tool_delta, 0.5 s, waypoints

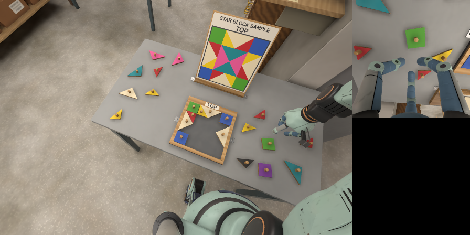R 443 629 214, -1 100 1, -74 -1 67, 31, tips 0 -23 146, 20 12 146, -20 12 146. Base. Head 21 67. Camera 714, 0 92 39, 100 0 0

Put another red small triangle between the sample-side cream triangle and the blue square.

R426360511501501519501t500500500i500501500m499500500 B500500500
